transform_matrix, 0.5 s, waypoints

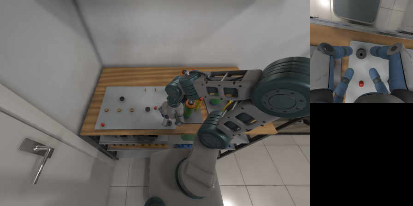R 335 90 72, 0 0 -100, 56 83 0, 61, tips 0 -40 158, 39 0 158, 0 40 158, -40 0 157. Base. Head 2 55. Camera 12 165 686, 57 2 -82, 3 -100 0
matrix: -0.830 0.558 0.001 0.335 0.558 0.830 0.001 0.090 0.000 0.001 -1.000 0.072; gripper: 0.061; thumb: 0.000 -0.040 0.158; index: 0.039 0.000 0.158; middle: 0.000 0.040 0.158; ring: -0.040 0.000 0.157
base: 0.000 0.000 0.000
head: 0.033 0.960

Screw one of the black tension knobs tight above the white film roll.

matrix: -0.830 0.558 0.000 0.336 0.558 0.830 -0.001 0.089 0.000 -0.001 -1.000 0.031; gripper: 0.040; thumb: 0.000 -0.030 0.157; index: 0.030 0.000 0.158; middle: 0.000 0.028 0.158; ring: -0.030 0.000 0.157
